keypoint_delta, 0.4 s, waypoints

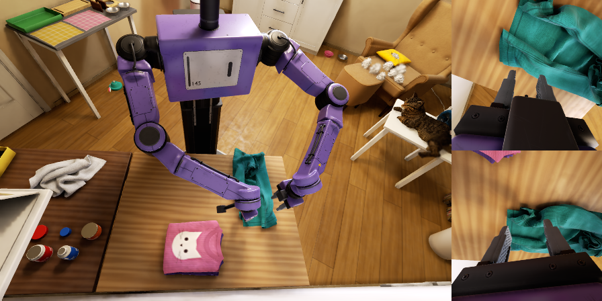R 149 787 252, 13 98 11, -42 -5 91, 58. L 290 783 289, -16 99 0, -32 -5 95, 39. Base. Camera 883, 8 82 56, 100 -10 0

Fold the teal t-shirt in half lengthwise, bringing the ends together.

R504519498480506477522496521 L497532446521496530496503516 B500500500
